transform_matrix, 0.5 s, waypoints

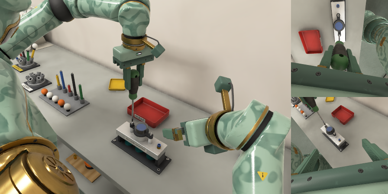R 418 -259 271, 29 69 -66, 92 -39 0, 110. L 430 -29 282, 0 0 -100, -99 10 0, 32. Base. Camera 80 -455 614, 57 60 -57, 75 -66 5
right matrix: 0.263 0.919 0.295 0.418 0.606 -0.395 0.691 -0.259 0.751 -0.003 -0.660 0.271; gripper: 0.110
left matrix: -0.100 -0.995 0.003 0.430 -0.995 0.100 0.004 -0.029 -0.004 -0.003 -1.000 0.282; gripper: 0.032
base: 0.000 0.000 0.000

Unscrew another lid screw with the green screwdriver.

right matrix: 0.263 0.919 0.295 0.418 0.606 -0.395 0.691 -0.259 0.751 -0.003 -0.660 0.270
left matrix: -0.937 -0.349 0.003 0.428 -0.349 0.937 0.006 -0.026 -0.005 0.005 -1.000 0.282; gripper: 0.000
base: 0.000 -0.001 0.000
